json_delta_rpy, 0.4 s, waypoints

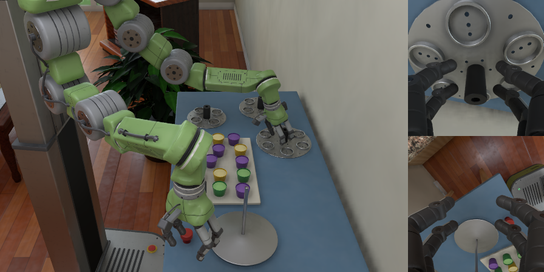R 424 -483 234, 0 0 -100, -90 43 0, 53, tips 18 -35 147, 18 34 147, -18 34 147, -18 -34 147. L 660 226 36, 30 17 -94, -50 87 0, 49, tips 18 33 147, 18 -33 147, -18 -33 147, -18 33 147. Base. Camera 518 -1054 919, -9 81 -58, 99 12 0

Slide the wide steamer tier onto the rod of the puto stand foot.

{"right": {"position": {"x": 0.2, "y": -0.2, "z": -0.1}, "thumb": {"thumb_x": 0.0, "thumb_y": 0.0, "thumb_z": 0.1}, "index": {"index_x": 0.0, "index_y": 0.4, "index_z": 0.0}, "middle": {"middle_x": 0.0, "middle_y": 0.4, "middle_z": 0.0}, "ring": {"ring_x": 0.0, "ring_y": -0.4, "ring_z": 0.0}}, "left": {"position": {"x": -0.3, "y": -0.9, "z": -3.5}, "rotation": {"roll": 0.0, "pitch": -0.1, "yaw": -0.1}, "thumb": {"thumb_x": 0.0, "thumb_y": 0.2, "thumb_z": 0.0}, "index": {"index_x": 0.0, "index_y": -0.3, "index_z": 0.0}, "middle": {"middle_x": 0.0, "middle_y": 4.8, "middle_z": 0.0}, "ring": {"ring_x": 0.0, "ring_y": -4.8, "ring_z": 0.0}}}
